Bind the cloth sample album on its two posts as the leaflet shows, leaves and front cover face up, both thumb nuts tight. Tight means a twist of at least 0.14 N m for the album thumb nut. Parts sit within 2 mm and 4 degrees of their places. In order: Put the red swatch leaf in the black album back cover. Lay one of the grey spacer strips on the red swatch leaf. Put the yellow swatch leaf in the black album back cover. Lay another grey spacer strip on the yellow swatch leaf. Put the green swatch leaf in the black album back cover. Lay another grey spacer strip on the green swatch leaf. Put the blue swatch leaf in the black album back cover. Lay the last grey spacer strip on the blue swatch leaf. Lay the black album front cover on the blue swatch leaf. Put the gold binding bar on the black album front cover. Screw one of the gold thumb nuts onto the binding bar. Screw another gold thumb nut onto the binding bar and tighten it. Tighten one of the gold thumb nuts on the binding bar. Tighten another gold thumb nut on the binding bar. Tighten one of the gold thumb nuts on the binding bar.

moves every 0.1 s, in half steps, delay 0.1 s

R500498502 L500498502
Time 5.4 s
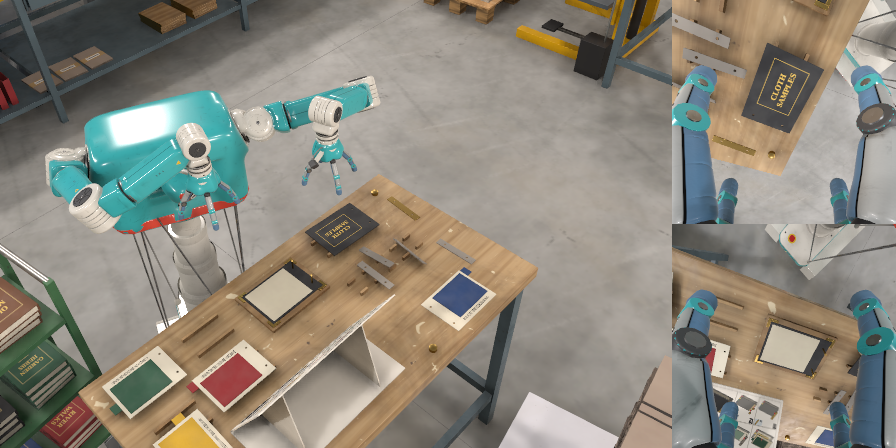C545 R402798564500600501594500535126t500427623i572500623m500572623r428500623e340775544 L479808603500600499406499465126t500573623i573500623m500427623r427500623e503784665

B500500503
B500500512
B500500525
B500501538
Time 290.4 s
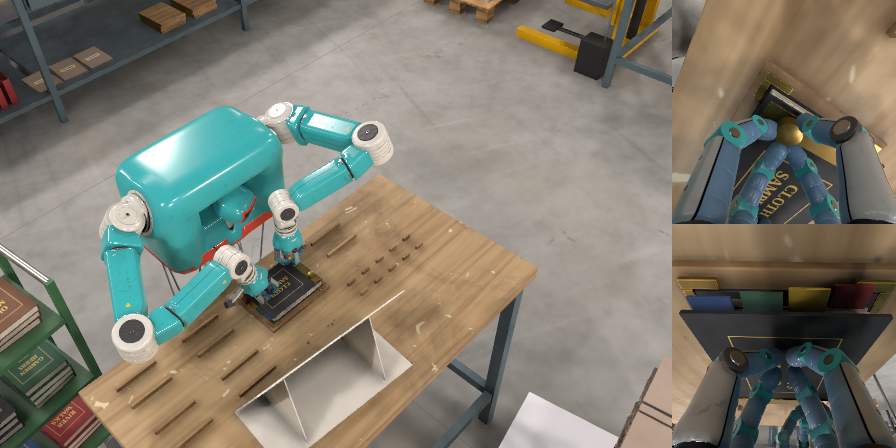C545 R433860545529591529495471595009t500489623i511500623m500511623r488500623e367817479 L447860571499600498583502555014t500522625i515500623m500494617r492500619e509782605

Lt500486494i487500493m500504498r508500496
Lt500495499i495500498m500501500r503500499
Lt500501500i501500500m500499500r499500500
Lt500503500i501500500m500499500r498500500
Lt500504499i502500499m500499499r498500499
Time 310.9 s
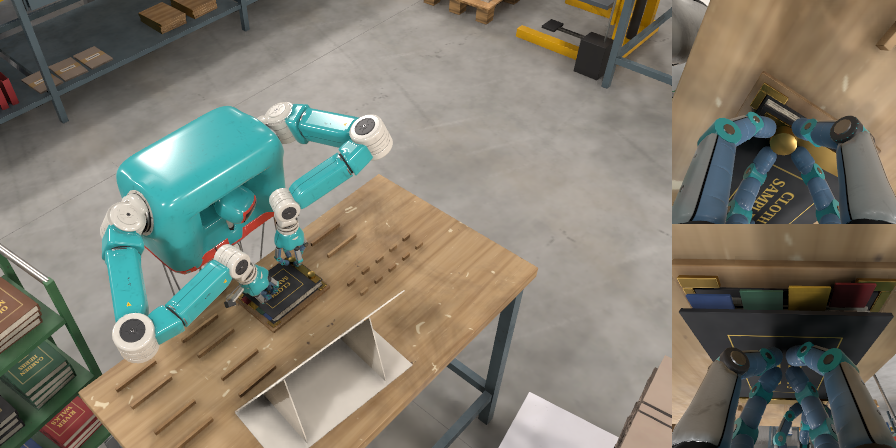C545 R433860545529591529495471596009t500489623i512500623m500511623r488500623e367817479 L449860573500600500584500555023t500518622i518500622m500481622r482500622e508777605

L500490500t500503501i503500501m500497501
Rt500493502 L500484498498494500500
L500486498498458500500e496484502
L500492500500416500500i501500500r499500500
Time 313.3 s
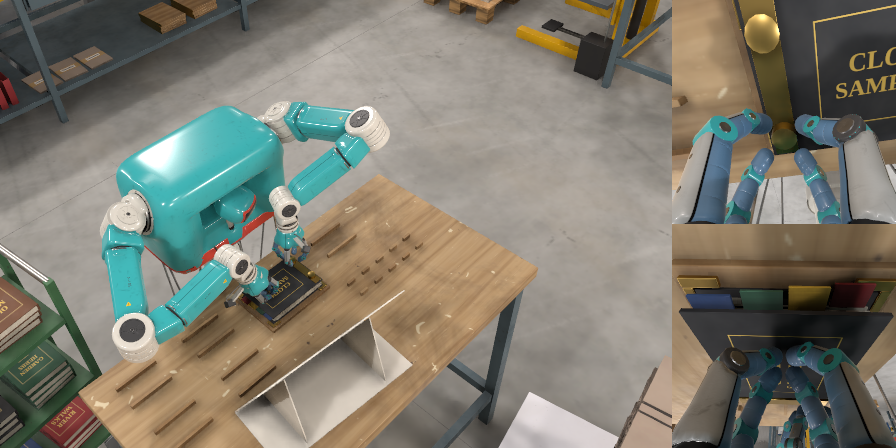C545 R433860545529591529495471596009t500489623i512500623m500511623r488500623e367817479 L449858573500600499491499400030t500522623i522500623m500478623r478500623e505770605

L498496500500386498500
L500496500500386498500
Rt500494502 L500496500500388500500
L500498500500388500500
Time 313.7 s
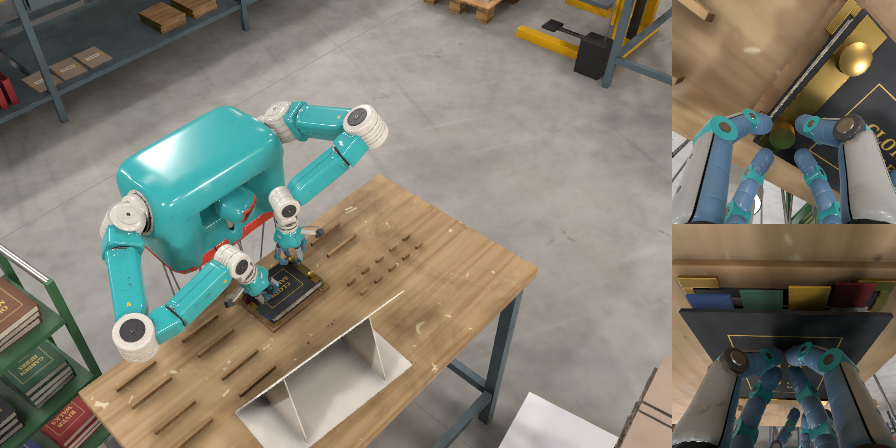C545 R433860545529591529495471596009t500489623i512500623m500511623r488500623e367817479 L449858573500600500568500427030t500522623i522500623m500478623r478500623e504769605

L500504500500388500500e492492495
L498510500500394500500t500496500i496500500m500504500r503500500
L498506500500432500500i495500500r504500500
L500502502500472500500t500495500i495500500m500505500
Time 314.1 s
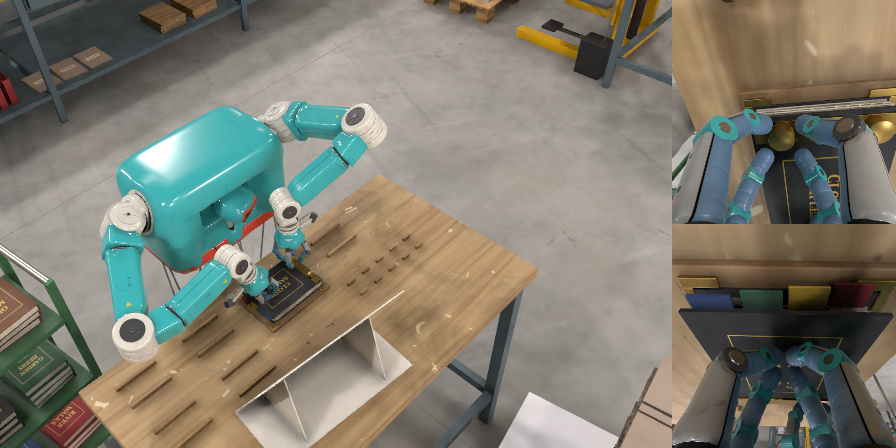C545 R433860545529591529495471596009t500489623i512500623m500511623r488500623e367817479 L449859573500600500600500499029t500521623i522500623m500479623r479500623e503767604

Rt500494503 Lt500495500i495500500m500505500r504500500
L500498500500498500500i496500500r504500500
Lt500497499i495500498m500505498r504500499
Lt500491495i485500492m500514492r513500493
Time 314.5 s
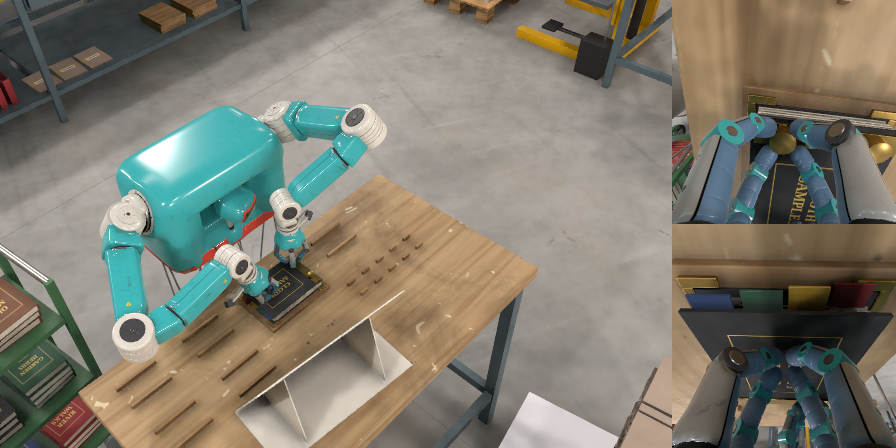C545 R433860545529591529495471596009t500489623i512500623m500511623r488500623e367817479 L449860573500600500599500512019t500516623i517500624m500483624r483500623e503768604

Lt500487492i479500487m500521487r518500489
Lt500489493i482500489m500517490r514500491
Lt500494496i488500494m500511494r508500496
Lt500493496i486500493m500512494r509500496
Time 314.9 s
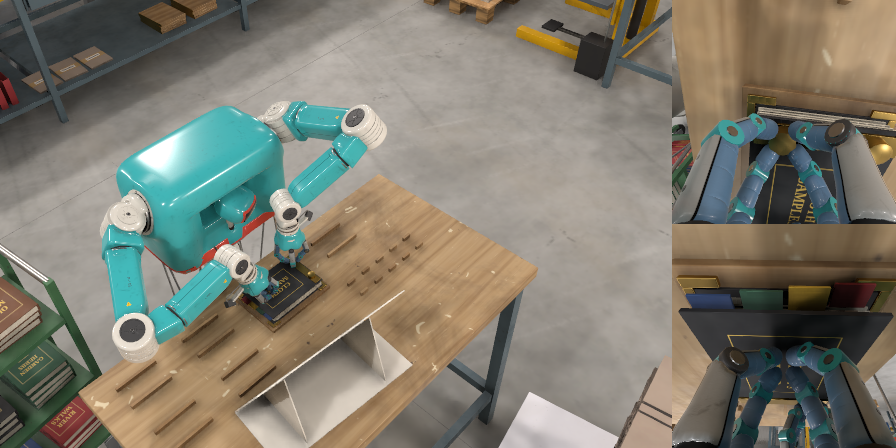C545 R433860545529591529495471596009t500489623i512500623m500511623r488500623e367817479 L449860573500600500599500512016t500514622i516500622m500485622r486500621e503768604

L498496500498508500500t500491495i483500491m500515492r511500494
L498496500498546500500t500489495i482500491m500516491r513500493
L498496500500586500500
L498496500500606500500e498502498
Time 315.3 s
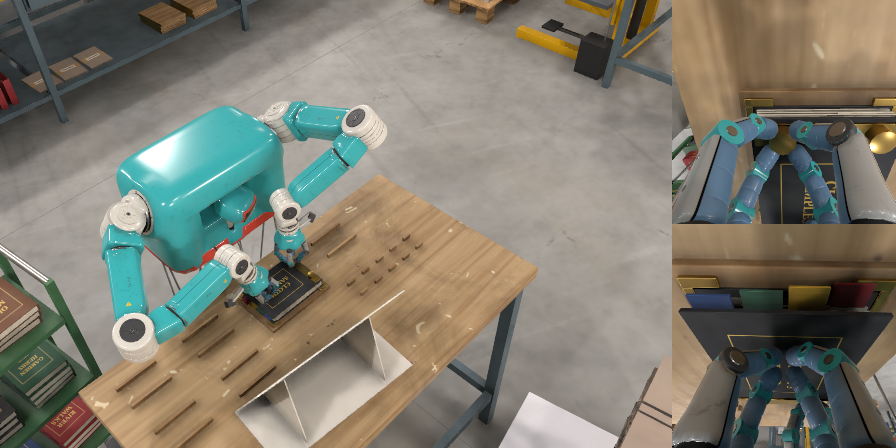C545 R433860545529591529495471596009t500489623i512500623m500511623r488500623e367817479 L449860573500600499599500489016t500515622i516500622m500485622r486500621e503768604

L498496500500612500500
L498496500500614500500
L498496500500616500500t500491495i483500491m500515492r511500494
L498496500500616500500e502504500
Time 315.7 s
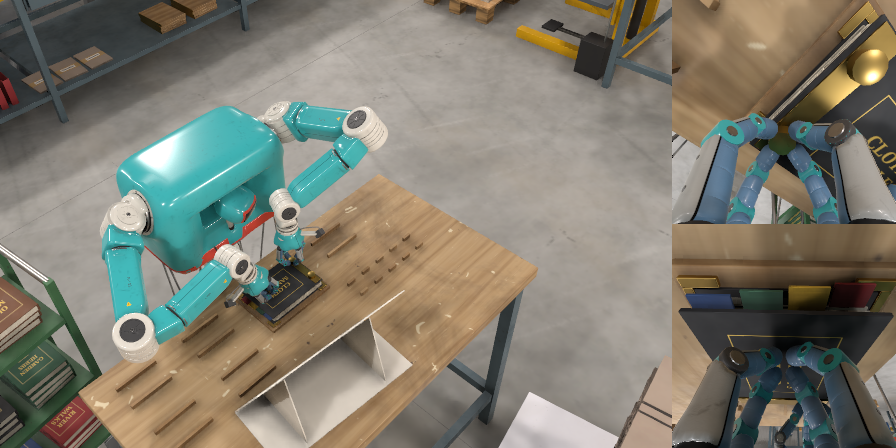C545 R433860545529591529495471596009t500489623i512500623m500511623r488500623e367817479 L448860573500600500559500420016t500514622i516500623m500485622r486500621e504770604

L498496500500616500500
L498496500500614500500t500489494i481500490m501517491r512500494
L498496502500614500500t500491495i484500491m501515492r510500495e502502502
L498496502500616502500t500490495i481500490m501517491r512500494
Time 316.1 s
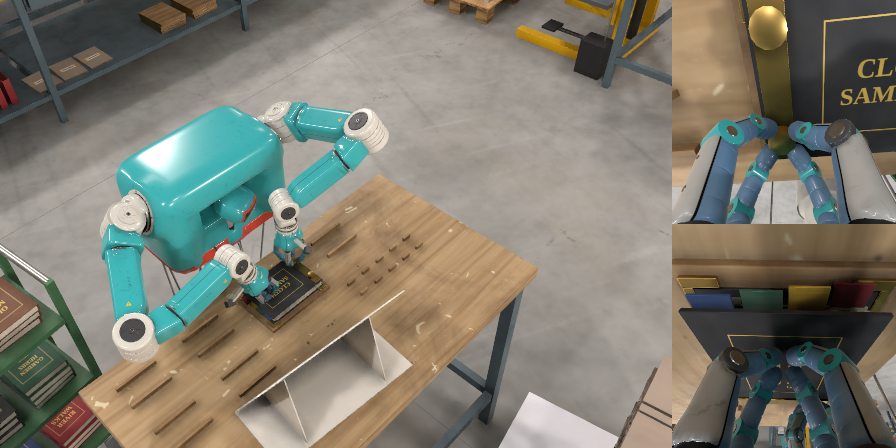C545 R433860545529591529495471596009t500489623i512500623m500511623r488500623e367817479 L448860573500600499479499402016t500514622i516500623m500484622r486500621e504771604

L500496502502616500500t500491495i483500491m501515492r510500495e502502502
L500496502502616500500m501515492
L500496502500608500500m501515492e502500502
L500496500500570502500m501515492
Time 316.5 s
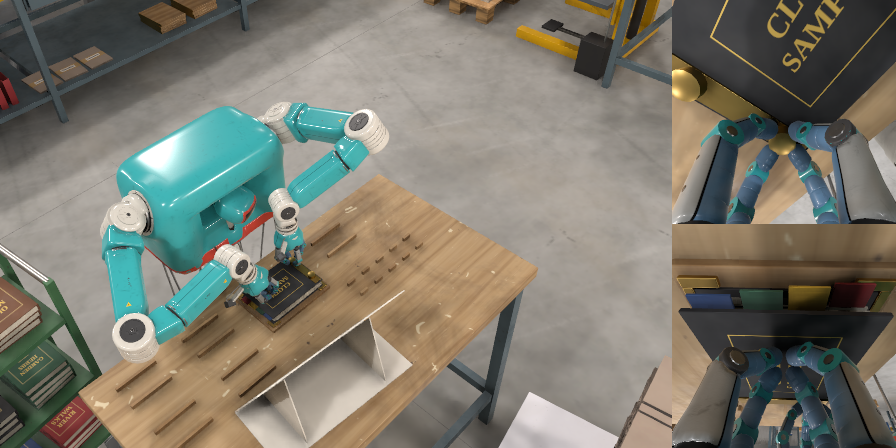C545 R433860545529591529495471596009t500489623i512500623m500511623r488500623e367817479 L448860574500600500413500451016t500514622i516500622m500484622r486500621e505772604

L498496500500530500500
Ri506500502
Lm501516491
hold
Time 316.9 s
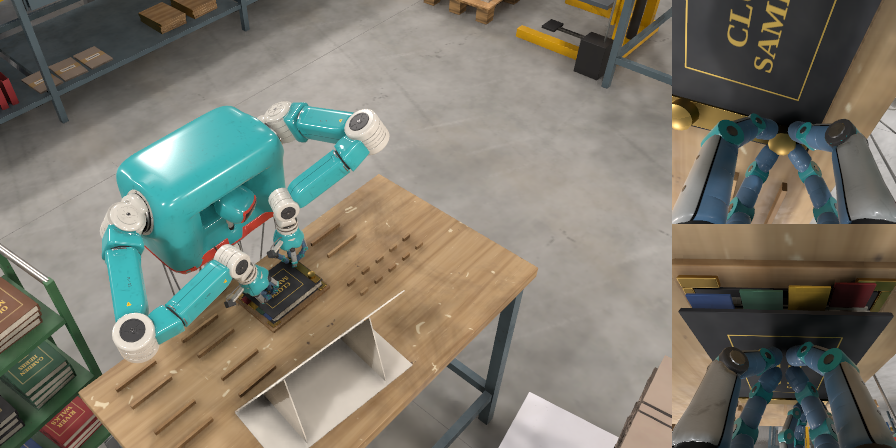C545 R433860545529591529495471596009t500489623i512500623m500511623r488500623e367817479 L448860574500600499404500472016t500514622i516500622m500484622r486500621e505772604

Lm501516491
Lm501516491
L500496500500522500500m501516491
L500496502500564500500m501517491r511500495
L500496502500596502500m501517491e500504502
L500496502502606502500m501517491
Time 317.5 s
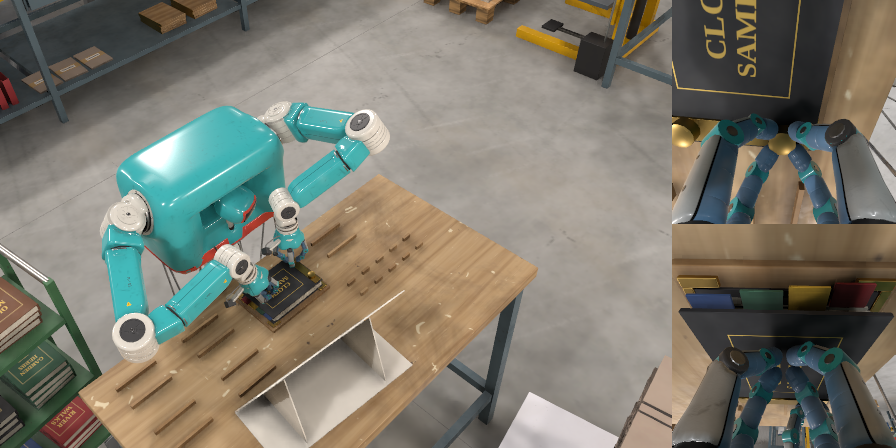C545 R433860545529591529495471596009t500489623i512500623m500511623r488500623e367817479 L448860574500600499401500512016t500514622i516500622m500484622r486500622e505772605

L500496502502610500500m501516491
L502498502500610500500m502516491e502500502
L502498502500610500500m502516491
Ri505500503 L502496502500610500500m502516491
